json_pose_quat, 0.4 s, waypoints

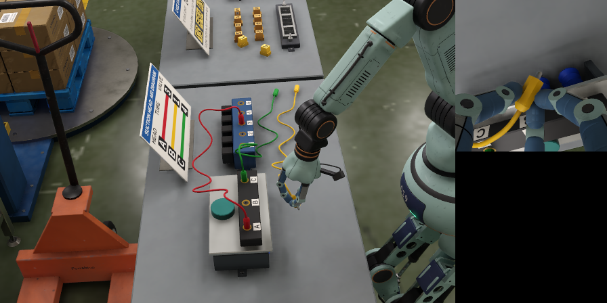R 433 76 136, 20 -2 -98, 85 50 17, 10, tips 0 -18 149, 7 9 147, -5 8 146. Base. Camera 751 1121 1266, -11 -74 -66, -97 21 -7
{"arm": {"position": [0.433, 0.076, 0.136], "rotation": [0.094, 0.499, 0.860, 0.043], "gripper": 0.010, "thumb": [0.000, -0.018, 0.149], "index": [0.007, 0.009, 0.147], "middle": [-0.005, 0.008, 0.146]}, "base": [0.000, 0.000, 0.000]}

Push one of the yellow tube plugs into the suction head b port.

{"arm": {"position": [0.475, 0.058, 0.168], "rotation": [0.272, 0.380, 0.884, -0.023], "gripper": 0.000, "thumb": [0.000, 0.004, 0.138], "index": [0.003, 0.001, 0.143], "middle": [0.001, -0.008, 0.138]}}
